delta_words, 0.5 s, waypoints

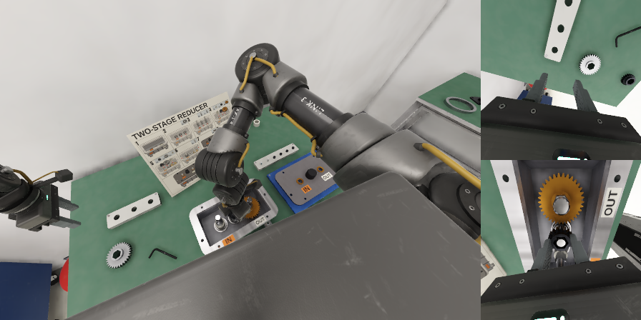R -23 575 175, 0 100 0, 68 0 -73, 35. L -496 484 134, 0 100 0, 58 0 -82, 51. Base. Camera 666, 0 82 57, 100 0 0

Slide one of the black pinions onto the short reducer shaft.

R down 26 close 35 L right 0 ccw 1 B500500500
